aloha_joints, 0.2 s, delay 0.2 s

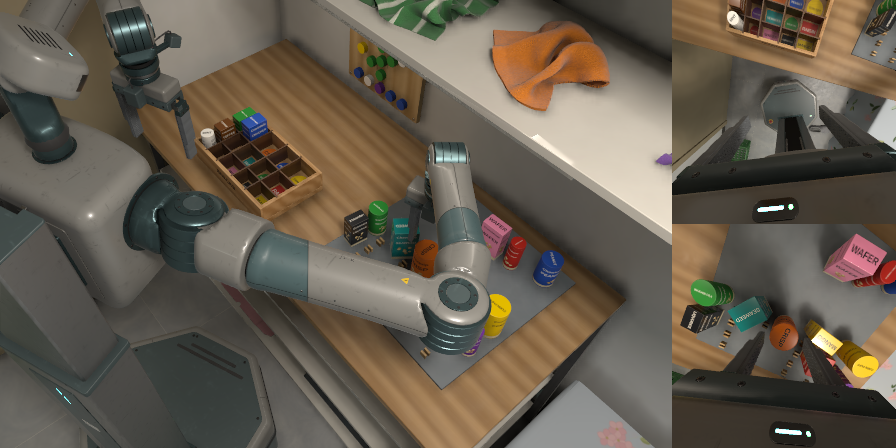R joints 74 86 -78 113 -92 87 32, 446 -545 136, -1 0 -100, -9 -100 0, 72. L joints 110 11 -72 136 -61 90 -52, 284 10 339, 0 0 -100, 0 -100 0, 128. Torso joints 690. Base. Camera -333 -711 1177, 55 28 -79, 46 -89 0
[1.920, 0.200, -1.249, 2.382, -1.056, 1.577, -0.902, 1.00, 1.293, 1.507, -1.355, 1.975, -1.611, 1.524, 0.561, 0.56, 0.690, 0.000, 0.000, 0.000]

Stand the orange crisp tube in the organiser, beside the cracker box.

[1.919, 0.200, -1.249, 2.382, -1.056, 1.577, -0.902, 1.00, 1.234, 1.496, -1.388, 1.964, -1.652, 1.441, 0.566, 0.56, 0.690, 0.000, 0.000, 0.000]
